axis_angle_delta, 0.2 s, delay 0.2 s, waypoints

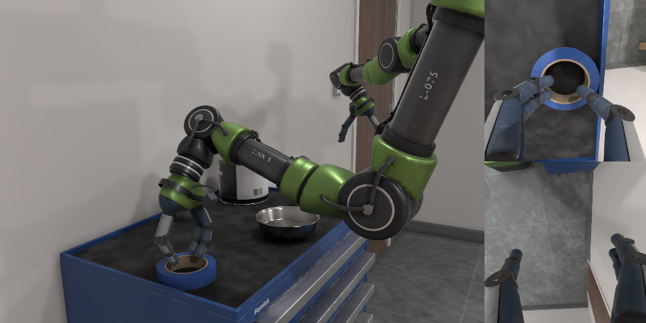R 529 -683 126, 0 0 -100, 100 0 0, 126, tips 0 -75 146, 12 74 147, -12 74 147. L 551 269 48, -1 0 -100, 21 98 0, 34, tips 0 26 146, 12 -25 146, -12 -25 146. Camera 29 854 382, 54 -82 -20, -84 -55 -3

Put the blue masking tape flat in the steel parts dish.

right position: 0.0 0.0 0.0; rotation: -0.55 -0.84 0.04 0.1
left position: 0.0 0.0 -1.8; rotation: -0.23 -0.97 0.02 0.6; gripper: 3.4; thumb: 0.0 0.0 -0.1; index: 0.0 0.0 0.0; middle: 0.0 0.0 0.0
